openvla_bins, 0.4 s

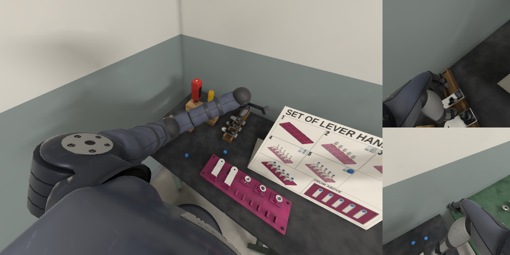R 828 173 284, -25 -5 97, 97 -4 24, 96, tips 15 -12 123, 21 106 124, 4 106 125, -13 107 122, -28 104 102. L 267 -56 689, 0 61 79, -61 62 -49, 53, tips 15 -13 125, 24 -80 125, 6 -80 125, -10 -40 66, -22 -39 59. Base. Head 35 52. Camera 1458, 0 -61 -79

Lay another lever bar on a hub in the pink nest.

128 128 128 128 128 128 255 128 128 128 128 128 128 128 128 128 128 128 128 128 128 128 127 136 138 128 126 126 104 128 125 128 128 131 128 128 133 128 128 128 128 128 128 128 128 128 128 128 128
